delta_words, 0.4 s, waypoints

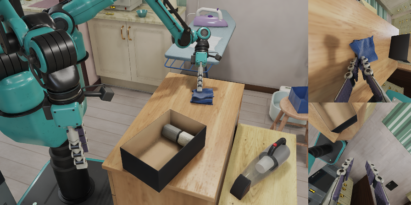R -185 458 459, 0 100 1, 13 1 -99, 40. L 184 689 1089, -10 74 -67, -11 -67 -73, 8. Camera 715, -2 57 82, 100 4 0

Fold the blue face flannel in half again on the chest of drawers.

L left 1 up 7 near 6 tipaway 15 tipright 2 open 27
